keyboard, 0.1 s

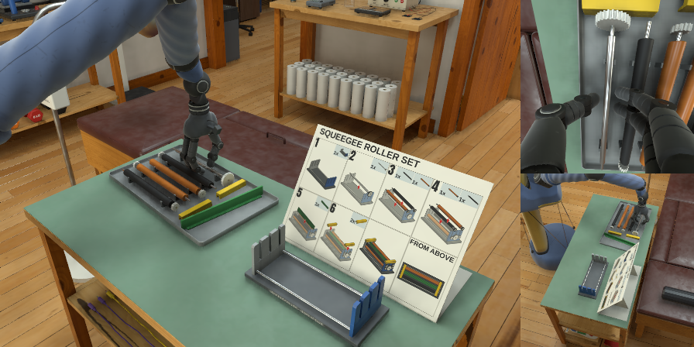R -185 711 1253, 0 100 0, -72 0 -69, 24, tips 0 -24 176, 15 22 178, -15 22 178. Base. Camera 1548, -1 51 86, 100 1 0

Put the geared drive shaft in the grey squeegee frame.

> x2 thumb 0 1 0 index 0 -1 0 middle 0 -1 0
